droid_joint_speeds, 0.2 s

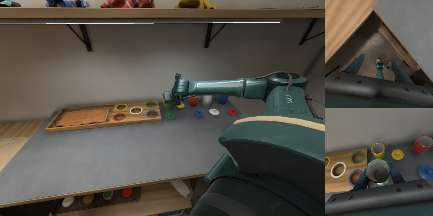R joints 89 83 -100 112 -138 61 73, 499 -486 108, 60 -36 -71, -50 -87 1, 53. L joints 78 59 -70 120 -97 97 59, 417 239 139, 14 0 -99, 0 -100 0, 80. Torso joints 400. Base. Head -42 36. Camera 95 -59 483, 60 -54 -59, -67 -74 0

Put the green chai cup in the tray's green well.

[0.16, -0.41, -0.19, -0.08, -0.02, 0.09, 0.17, 0.57, -0.01, 0.00, -0.01, 0.00, -0.01, -0.01, 0.00, 0.28, 0.006, 0.000, 0.000, 0.00, 0.00, 0.00]
